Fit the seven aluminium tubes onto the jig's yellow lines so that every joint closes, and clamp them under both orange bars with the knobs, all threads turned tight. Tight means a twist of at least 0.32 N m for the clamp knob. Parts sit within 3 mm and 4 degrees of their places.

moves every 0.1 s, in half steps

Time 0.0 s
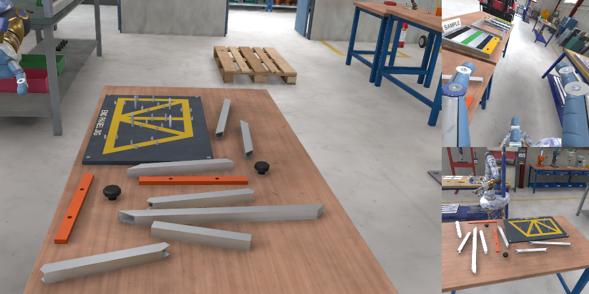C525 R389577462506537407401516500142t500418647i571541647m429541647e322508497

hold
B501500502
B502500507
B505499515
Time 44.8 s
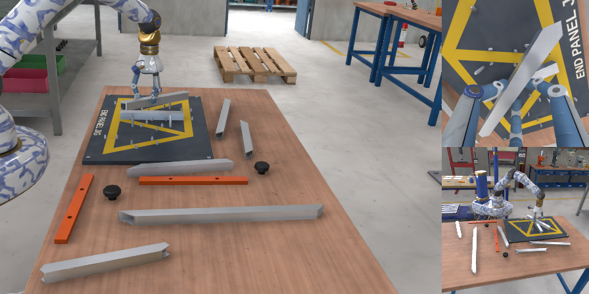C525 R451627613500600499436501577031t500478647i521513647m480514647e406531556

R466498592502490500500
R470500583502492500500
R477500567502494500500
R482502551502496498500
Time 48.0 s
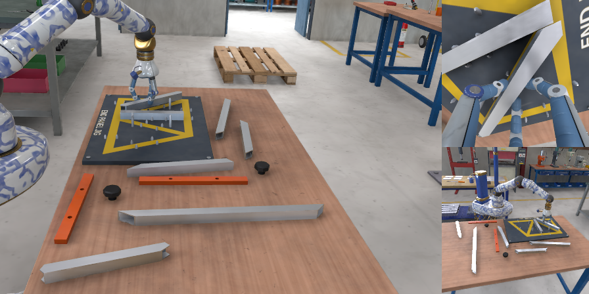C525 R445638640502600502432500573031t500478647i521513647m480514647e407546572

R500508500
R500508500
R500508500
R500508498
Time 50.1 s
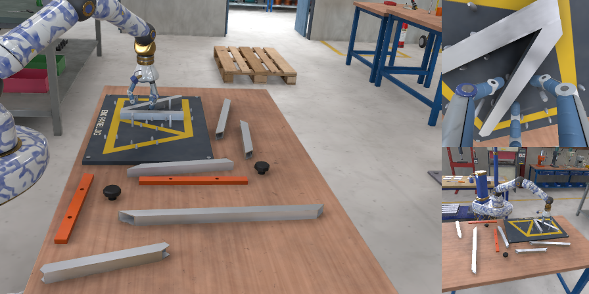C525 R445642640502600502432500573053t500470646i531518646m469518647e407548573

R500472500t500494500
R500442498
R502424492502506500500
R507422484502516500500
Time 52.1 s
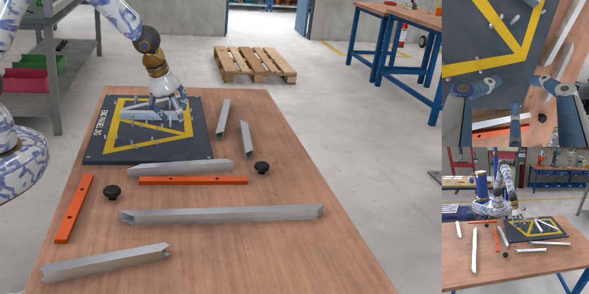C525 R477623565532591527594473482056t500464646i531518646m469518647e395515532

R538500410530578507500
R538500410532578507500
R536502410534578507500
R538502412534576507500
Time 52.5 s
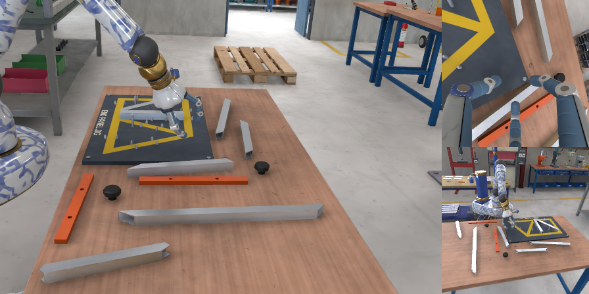C525 R484623548542587527571487431056t500464646i531518646m469518647e397515525

R538500412536574504500
R538500412538574502500
R536500412538572502500
R536500412540572502500
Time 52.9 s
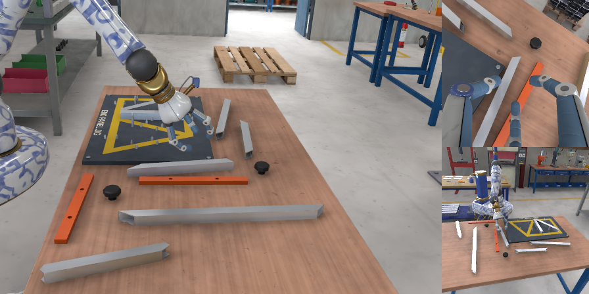C525 R494623525555580523515518403056t500464646i531518646m469518647e401517517

R538500412542570500500
R538500412542570498500
R538500414544568498500
R538500414546568496500
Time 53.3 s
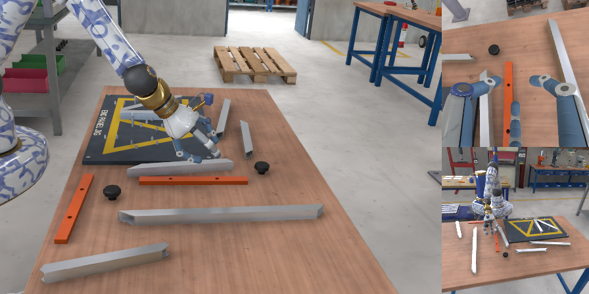C525 R503623506566574516465549420056t500464646i531518646m469518647e405520510

R540500412546566494500
R538500414546564492500
R536500416546562492500
R535504422544558490500
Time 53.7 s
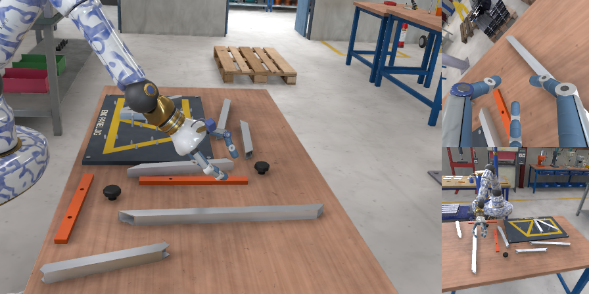C525 R510623488574567507440570461056t500464646i531518646m469518647e410525503

R529520437536546490500
R522536455526532493500
R513536475514518495500
R504526490504508498500
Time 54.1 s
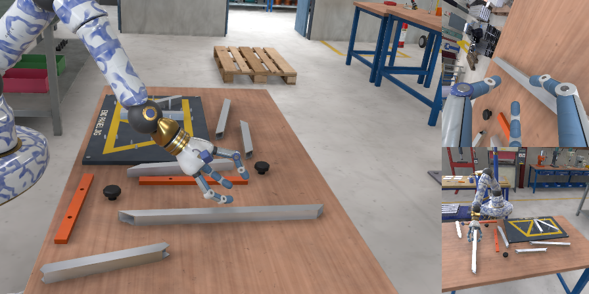C525 R516630475579561499439579501056t500464646i531518646m469518647e417531500

R500514500
hold
hold
hold
hold
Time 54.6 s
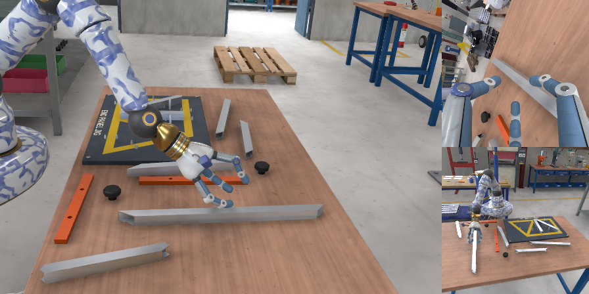C525 R516631475579561498439579501056t500464646i531518646m469518647e418532501

R496514498
R492528496
R492532498498498500500
R494532498
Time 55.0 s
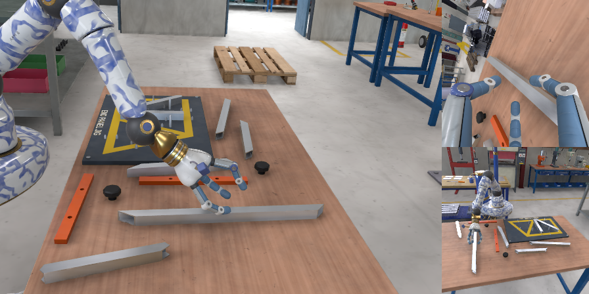C525 R515636474579561498439579500056t500464646i531518646m469518647e421535501

R496532500
R500528500
R500522500
R500514500
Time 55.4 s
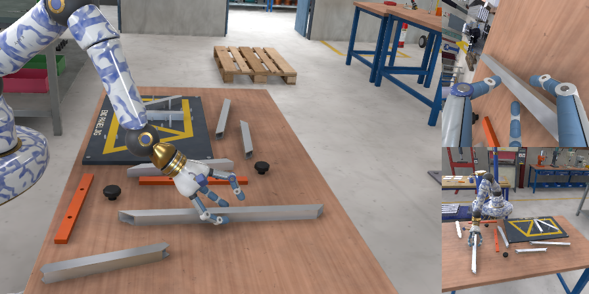C525 R515643474579561498439579500056t500464646i531518646m469518647e424538501

hold
R500502500
hold
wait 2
Rt500502500i490494502m510494502
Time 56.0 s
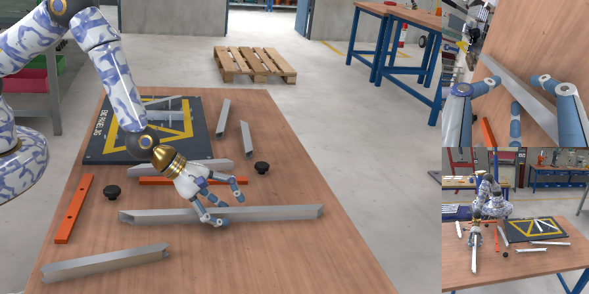C525 R515644474579561498439579500056t500464646i531518646m469518647e425539501

Ri491495502
Ri490494501m511494501
Ri487493498m513492498
Ri489494498
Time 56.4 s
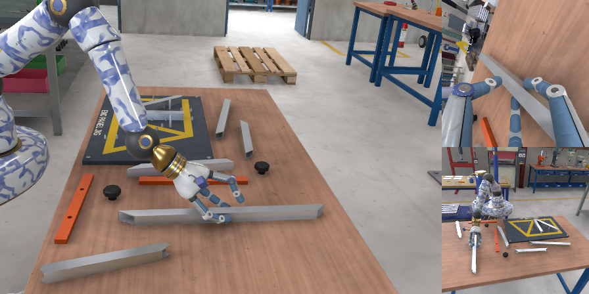C525 R515643474579561498439579500039t500466646i521512648m479512649e425539501

Ri490494498m511494497
Ri485493496m515493495
Ri484494495
hold
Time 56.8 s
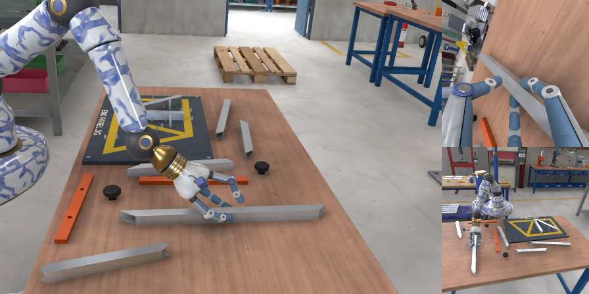C525 R515644474579561498439579500033t500466646i518508649m481508649e425539501

hold
hold
Ri486496495
R498496500
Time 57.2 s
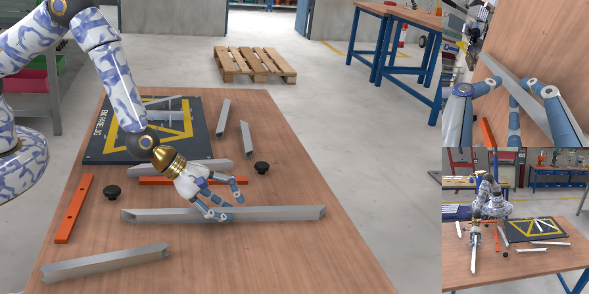C525 R515644474579561498439579500033t500466646i517508649m481508650e425539501

R498494500
hold
hold
hold
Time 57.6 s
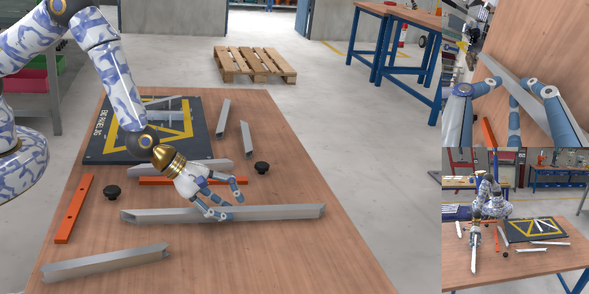C525 R515643474579561498439579500033t500466646i518508650m481507650e424539501

R500476500
R500454500
R498438500
R496428502
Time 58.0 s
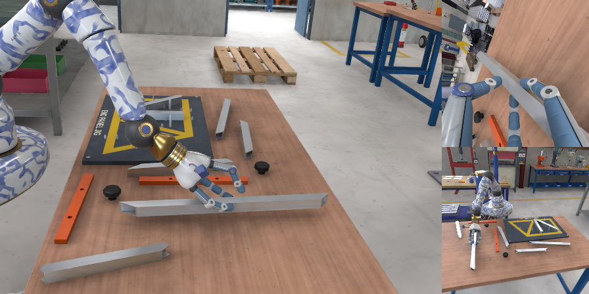C525 R515635474579561498439579500033t500466646i518508650m481507650e420534501

R492426508500496500500
R487432519500492500500
R476448543502486500500
R463464566500478500500
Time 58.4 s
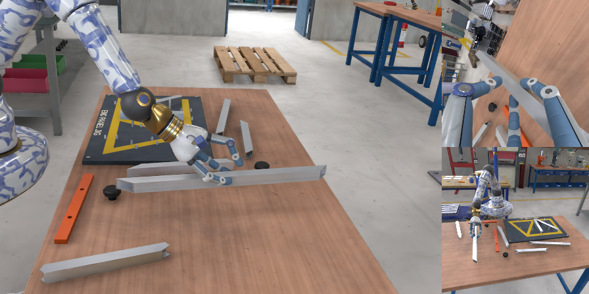C525 R512621479579561503439579496033t500466646i518508650m481507650e410524502

R453482580500472500500
R448494588500468500500
R448500588502468500500
R446500590502468500500e474484505
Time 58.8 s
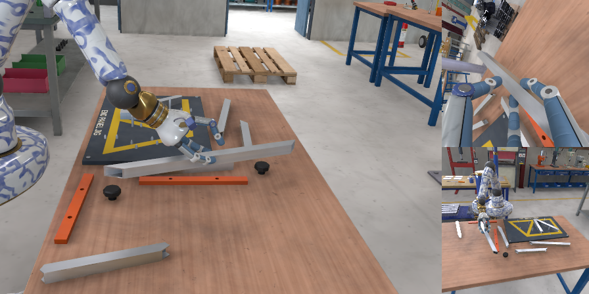C525 R501618499577561520442579483033t500466646i518508650m481507650e402519505

R446500588500468502500
R446500586500468502500
R444500589502468500500
R444500589502468500500
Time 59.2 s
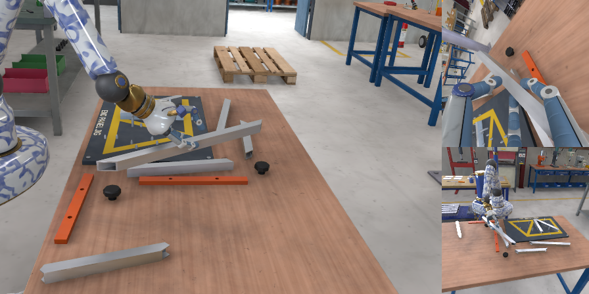C525 R489619518570561537447579470033t500466646i518508650m481507650e397515508

R444500587502468502500
R442500587500470502500
R442498587500470500500
R442498585502468500500
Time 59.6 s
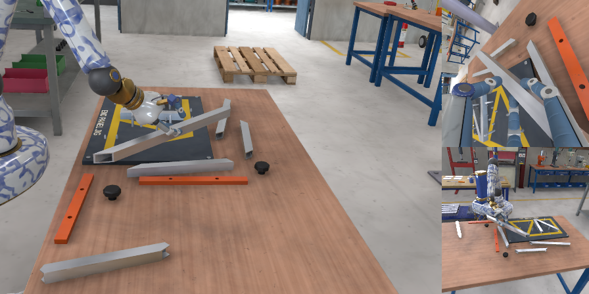C525 R476619538559562552455579458033t500466646i518508650m481507650e393513511

R440500585502468500500
R438500583500470502500
R438498583500470502500
R437498581502470500500
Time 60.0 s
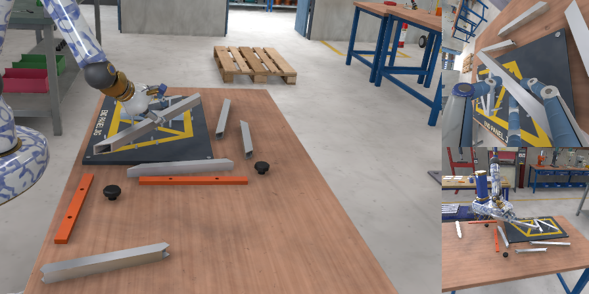C525 R462619557546562564465579449033t500466646i518508650m481507650e389512515

R435500579502470500500
R433498577502470500500
R431498575500472500500
R433498575500472502500
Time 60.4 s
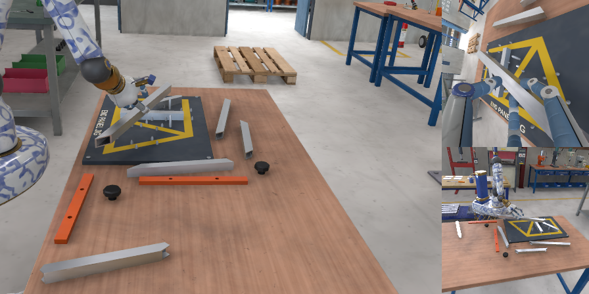C525 R447619575531561573477579443033t500466646i518508650m481507650e387511519

R431500575502472502500
R431498575502472500500e501502512
R433498575500472500500
R435498573500472500500
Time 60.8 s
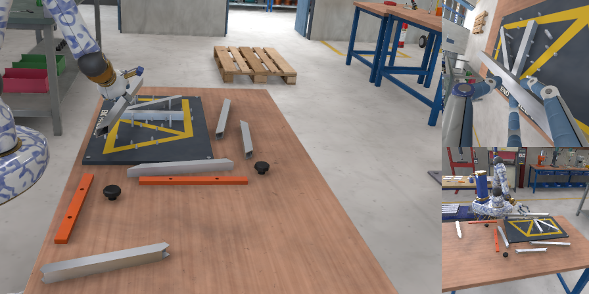C525 R432619593514561578490579440033t500466646i518508650m481507650e386511523

R439504567502474500500
R448512554502480502500
R469526533500488502500
R485538515500492500500
